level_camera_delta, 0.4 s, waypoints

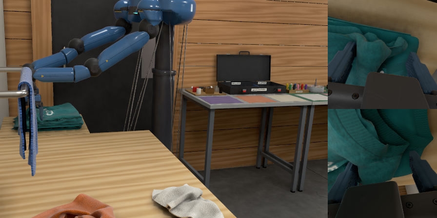R -722 519 2027, 1 100 0, -93 1 -36, 86. L -654 518 1847, 1 100 0, -93 1 -37, 87. Base. Camera 1384, 1 23 97, 100 -4 0

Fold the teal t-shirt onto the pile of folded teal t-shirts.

R497485499500500501499 L498486499499500502499 B499499500
